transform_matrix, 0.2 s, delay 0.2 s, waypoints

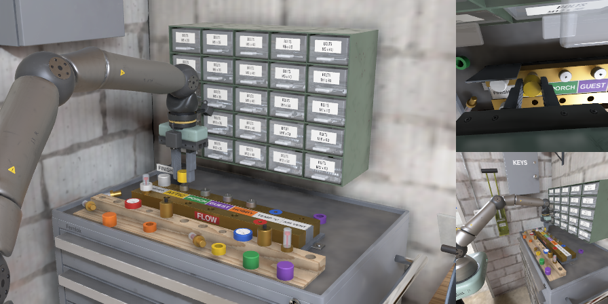R 678 120 66, 0 0 -100, -2 -100 0, 29. Camera -329 -656 493, 81 52 -28, 54 -84 0
matrix: 1.000 -0.022 -0.001 0.678 -0.022 -1.000 0.001 0.120 -0.001 -0.001 -1.000 0.066; gripper: 0.029

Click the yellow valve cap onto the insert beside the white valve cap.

matrix: 1.000 -0.022 0.006 0.678 -0.022 -1.000 0.000 0.120 0.006 0.000 -1.000 0.056; gripper: 0.023
